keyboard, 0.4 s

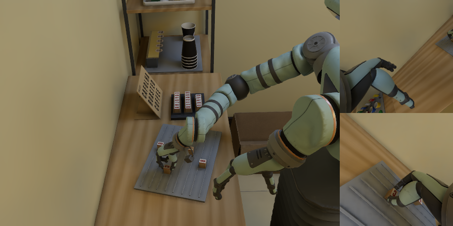R -60 869 806, 0 100 -1, -96 0 28, 9, tips 13 24 105, 13 54 106, 5 36 62. L 110 512 410, 0 100 0, 100 0 -3, 81, tips 13 10 103, 18 -89 104, 3 -89 105. Base. Camera 903, -4 62 79, 100 6 0

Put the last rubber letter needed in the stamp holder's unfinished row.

R> r27 x9 thumb 3 20 -11 index 4 -19 -12 middle 0 0 -4
